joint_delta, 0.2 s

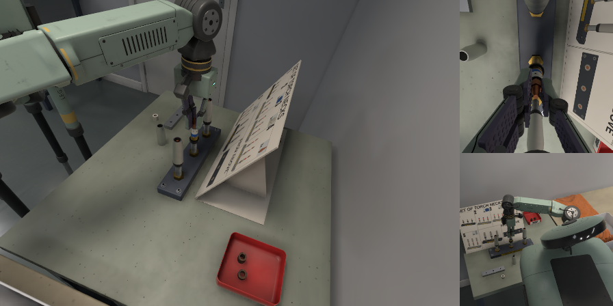R joints 32 115 -77 105 -63 95 156, 631 197 151, 0 0 -100, 98 19 0, 10. Torso joints 618. Base. Camera 899 -192 526, -26 65 -71, 86 49 14

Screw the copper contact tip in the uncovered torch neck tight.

R500500500501500500500515 B500500500
